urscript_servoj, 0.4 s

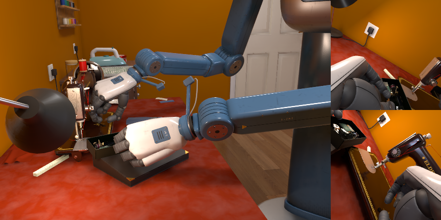R joints -20 21 23 112 5 -50 2, 529 -638 55, 13 -37 -92, 95 -21 22, 8, tips 25 45 155, 25 87 156, 9 62 105, -14 57 94, -30 55 84. L joints 34 -2 -66 64 58 -15 45, 651 -399 82, -23 -86 -45, -97 25 1, 0, tips 21 -51 177, 22 -82 178, 9 -62 105, -14 -57 94, -30 -55 85. Torso joints 495. Camera 1200 183 402, -75 -60 -28, -61 79 -2
servoj([-0.3509, 0.3635, 0.4013, 1.9579, 0.0916, -0.8714, 0.0425]) # right
rq_move(240) # right
set_thumb([0.025, 0.045, 0.155]) # right
set_index([0.025, 0.087, 0.156]) # right
set_middle([0.009, 0.062, 0.105]) # right
set_ring([-0.014, 0.057, 0.094]) # right
set_little([-0.030, 0.055, 0.084]) # right
servoj([0.5994, -0.0384, -1.1571, 1.1088, 1.0113, -0.2594, 0.7788]) # left
rq_move(255) # left
set_thumb([0.021, -0.051, 0.177]) # left
set_index([0.022, -0.082, 0.178]) # left
set_middle([0.009, -0.062, 0.105]) # left
set_ring([-0.014, -0.057, 0.094]) # left
set_little([-0.030, -0.055, 0.085]) # left
set_torso([0.495])

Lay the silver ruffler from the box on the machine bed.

servoj([-0.4096, 0.4447, 0.4022, 2.0163, 0.2431, -0.8926, 0.0005]) # right
rq_move(243) # right
set_thumb([0.025, 0.046, 0.154]) # right
set_ring([-0.014, 0.057, 0.093]) # right
set_little([-0.030, 0.055, 0.085]) # right
servoj([0.5984, -0.0400, -1.1576, 1.1050, 1.0103, -0.2583, 0.7781]) # left
rq_move(252) # left
set_thumb([0.020, -0.050, 0.177]) # left
set_index([0.022, -0.085, 0.179]) # left
set_ring([-0.014, -0.057, 0.093]) # left
set_little([-0.030, -0.056, 0.084]) # left
